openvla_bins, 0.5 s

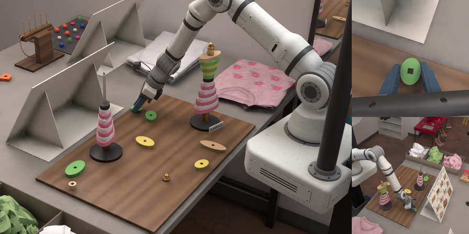R -146 -38 2172, -54 68 50, 13 -52 85, 34. Camera 1144, 4 -85 -52

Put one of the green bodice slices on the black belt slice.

124 93 79 130 87 103 1
